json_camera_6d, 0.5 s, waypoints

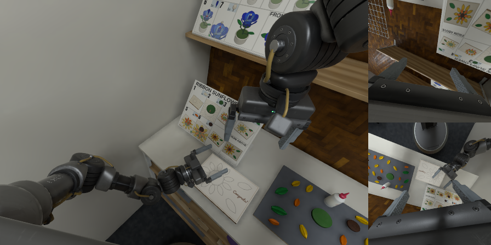R 158 37 367, 0 67 74, -98 -14 12, 110. L 131 145 665, 91 -38 16, -40 -68 62, 110. Base. Head 11 48. Camera 781, 0 -67 -74
{"right": {"position": [0.158, 0.037, 0.367], "rotation": [-0.182, 0.726, -0.663, -0.983, -0.135, 0.122], "gripper": 0.110}, "left": {"position": [0.131, 0.145, 0.665], "rotation": [0.128, 0.626, 0.769, -0.396, -0.679, 0.618], "gripper": 0.110}, "base": [0.000, 0.000, 0.000], "head": [0.184, 0.832]}

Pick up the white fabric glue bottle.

{"right": {"position": [0.178, 0.054, 0.423], "rotation": [-0.428, 0.406, -0.808, -0.837, -0.515, 0.184], "gripper": 0.110}, "left": {"position": [0.131, 0.145, 0.665], "rotation": [0.128, 0.626, 0.769, -0.396, -0.679, 0.618], "gripper": 0.110}, "base": [0.000, 0.000, 0.000], "head": [0.184, 0.832]}
